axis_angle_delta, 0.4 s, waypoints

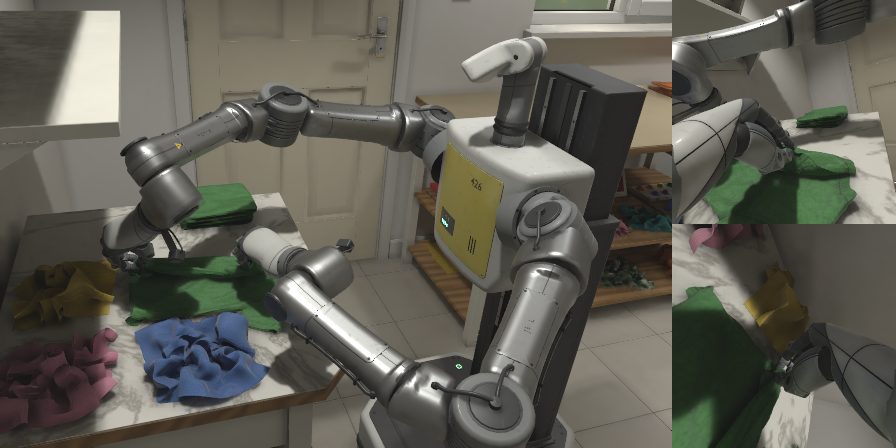R 772 -77 836, -18 -55 -82, 98 -18 -10, 0, tips 18 48 132, 25 63 135, 6 61 134, -11 58 131. L 553 -16 849, 5 -67 -74, -61 57 -55, 0, tips 18 -47 132, 25 -62 136, 7 -61 135, -11 -56 131. Base. Camera 739 922 1457, -30 -82 -49, -95 31 5

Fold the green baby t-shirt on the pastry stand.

right position: 0.0 -0.2 0.0; thumb: 0.1 1.2 -0.5; index: -0.2 -1.0 -0.4; middle: 0.0 -0.3 -0.1
left position: -0.1 -0.2 0.0; thumb: 0.1 -1.2 -0.5; index: -0.2 1.2 -0.4; middle: 0.0 0.4 -0.2; ring: 0.0 0.0 0.0
base: 0.0 0.0 0.0
